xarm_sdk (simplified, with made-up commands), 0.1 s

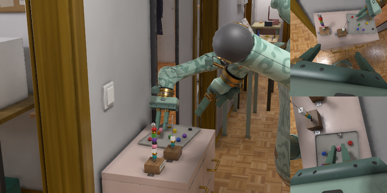R 566 -209 62, 8 47 -88, 99 -16 0, 17. L 375 40 223, 48 -30 -83, -53 -85 0, 110. Camera 362 1358 617, 16 -95 -26, -99 -16 -2
right.set_servo_cartesian([566.1, -208.5, 61.8, 179.7, -28.2, 80.9])
right.set_gripper_position(133)
left.set_servo_cartesian([374.9, 40.2, 223.2, 180.0, -34.3, -31.7])
left.set_gripper_position(850)

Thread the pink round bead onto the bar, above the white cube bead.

right.set_servo_cartesian([557.3, -187.9, 111.3, 179.8, -28.1, 80.9])
right.set_gripper_position(96)
left.set_servo_cartesian([374.8, 40.3, 223.2, 180.0, -34.4, -31.7])
